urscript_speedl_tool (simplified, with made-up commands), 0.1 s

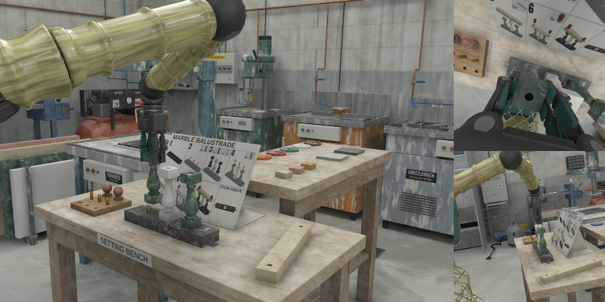R -242 283 1376, -1 100 0, 78 1 -63, 45. Base. Camera 1271, 0 19 98, 100 -1 0

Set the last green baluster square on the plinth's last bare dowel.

speedl(in_tool([-0.042, -0.024, 0.025, 0.03, -0.01, 0.00]), a=5)
rq_move(174)
set_base([0.000, 0.000, 0.00])
